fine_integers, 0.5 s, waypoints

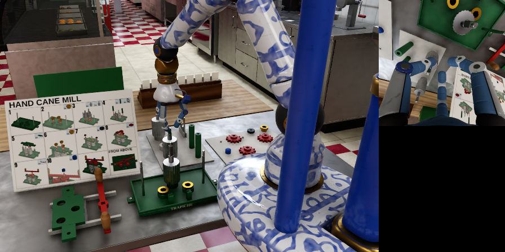R 466 126 193, 0 -1 -100, 38 92 -1, 27, tips 0 -21 146, 19 11 146, -19 11 147. Base. Camera -417 630 689, 75 -49 -44, -55 -83 -1
46619,12633,19254,6150,30792,-124,2732,0,-2146,14611,1857,1069,14606,-1887,1147,14690,0,0,0

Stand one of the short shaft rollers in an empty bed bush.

52922,9205,16869,8117,30360,-60,2748,0,-2155,14610,1887,1077,14616,-1922,1159,14624,6,5,0
